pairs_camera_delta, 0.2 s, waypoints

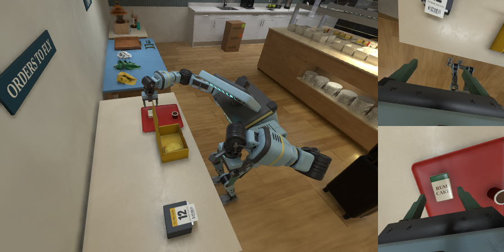R -290 -158 1325, -9 63 78, 98 -10 20, 77. L 150 187 737, -5 73 68, -30 -66 69, 110. Base. Camera 893, 5 -73 -68

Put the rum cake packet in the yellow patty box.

R: position x=-1 y=+35 z=+31 rotation rx=+0.0 ry=+0.0 rz=+0.2 grip=-3 | L: position x=+0 y=+0 z=+0 | base forward=+0 left=+0 turn_left=+0.0
